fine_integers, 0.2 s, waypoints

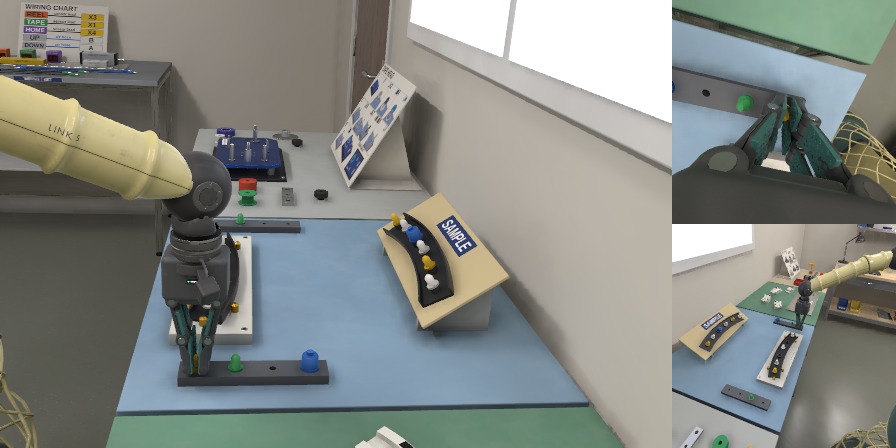R 784 -236 898, 0 0 -100, -95 -30 0, 7. Camera 1125 -989 1391, -20 92 -35, 97 23 6
78376,-23601,89790,25283,-18597,60,674

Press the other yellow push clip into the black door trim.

78369,-23500,91174,25293,-18587,62,715
